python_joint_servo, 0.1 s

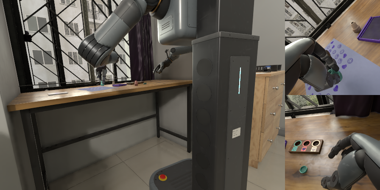R joints 38 65 -49 104 86 -38 48, 600 -144 854, -20 68 -71, 98 10 -19, 28, tips 17 16 124, 26 77 125, 6 43 75, -13 40 67. L joints -3 46 -13 117 18 -59 35, 552 338 811, 15 4 -99, -99 -5 -15, 7, tips 17 -34 123, 24 -54 124, 6 -60 124, -13 -42 56. Torso joints 603. Base. Camera -447 493 854, 90 -41 -16, -43 -90 -5
right.servo_j([0.663, 1.135, -0.852, 1.817, 1.496, -0.665, 0.836])
right.gripper.move(0.028)
right.move_thumb(0.017, 0.016, 0.124)
right.move_index(0.026, 0.077, 0.125)
right.move_middle(0.006, 0.043, 0.075)
right.move_ring(-0.013, 0.040, 0.067)
left.servo_j([-0.058, 0.809, -0.227, 2.042, 0.309, -1.022, 0.619])
left.gripper.move(0.007)
left.move_thumb(0.017, -0.034, 0.123)
left.move_index(0.024, -0.054, 0.124)
left.move_middle(0.006, -0.060, 0.124)
left.move_ring(-0.013, -0.042, 0.056)
torso.move(0.603)
base.move(0.000, 0.000, 0.000)

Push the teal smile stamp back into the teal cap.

right.move_thumb(0.017, 0.015, 0.123)
right.move_middle(0.006, 0.043, 0.074)
right.move_ring(-0.013, 0.040, 0.066)
left.servo_j([-0.059, 0.806, -0.231, 2.039, 0.302, -1.021, 0.621])
left.gripper.move(0.000)
left.move_thumb(0.020, -0.054, 0.115)
left.move_index(0.023, -0.044, 0.120)
left.move_middle(0.006, -0.048, 0.119)
